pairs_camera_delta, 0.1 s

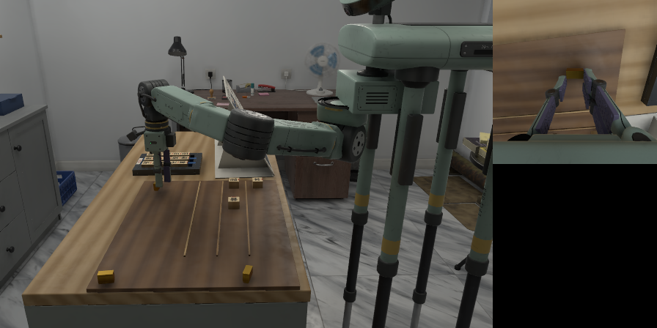R -244 41 1180, 0 94 35, 9 -35 93, 28. Base. Camera 508, 0 -94 -35

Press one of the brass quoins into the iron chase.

position x=+10 y=-34 z=+17 rotation rx=+0.0 ry=-1.4 rz=-0.5 grip=-9 | base forward=+0 left=+0 turn_left=+0.0
